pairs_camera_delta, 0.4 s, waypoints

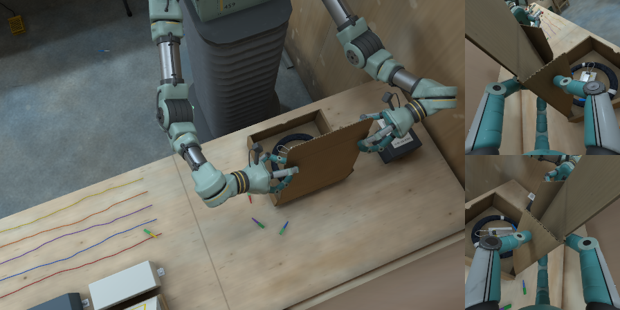R 158 42 1015, 87 -18 47, 40 79 -45, 34, tips 0 -29 145, 19 12 144, -20 12 144. L 364 -38 1044, -84 49 23, -35 -81 47, 34, tips 0 29 145, 19 -13 143, -19 -13 143. Base. Camera 1243, 0 -34 -94

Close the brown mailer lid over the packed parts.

R: position x=-4 y=-28 z=+26 rotation rx=-8.8 ry=+1.3 rz=-7.7 grip=+5 thumb thumb_x=+0 thumb_y=-1 thumb_z=+0 index index_x=+4 index_y=+1 index_z=+1 middle middle_x=-3 middle_y=+1 middle_z=+1 | L: position x=-23 y=-21 z=+23 rotation rx=-8.7 ry=+5.7 rz=+5.8 grip=-1 thumb thumb_x=+0 thumb_y=-3 thumb_z=+0 index index_x=+2 index_y=+1 index_z=+1 middle middle_x=-1 middle_y=+2 middle_z=+1 | base forward=+0 left=+0 turn_left=+0.0
